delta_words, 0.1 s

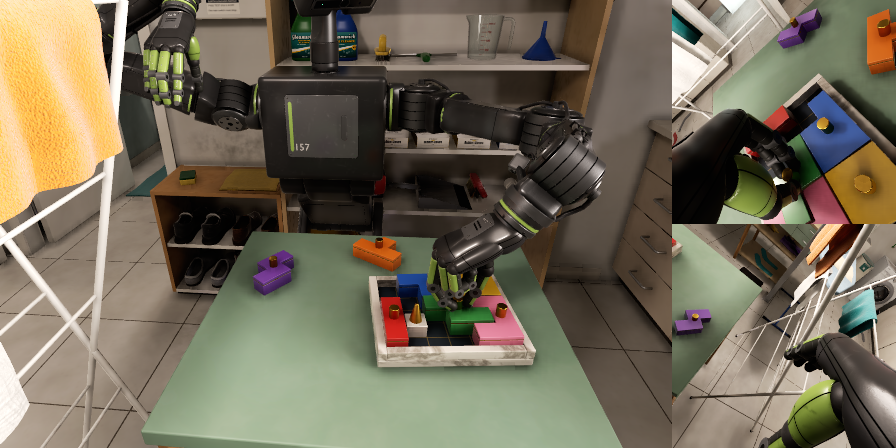R -278 165 838, 0 100 0, -10 0 -100, 96, tips 15 -12 123, 21 106 124, 4 106 125, -13 107 122, -28 104 102. L 163 389 502, 1 100 -3, 100 -1 -7, 7, tips 15 -32 124, 24 -54 125, 6 -54 125, -11 -42 57, -22 -41 52. Base. Camera 446, -1 47 88, 100 2 0

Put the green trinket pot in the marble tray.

R right 0 tipaway 0 L right 1 down 3 away 1 close 7t501494498i499503499m501503499r500500500l500500500 B500500500
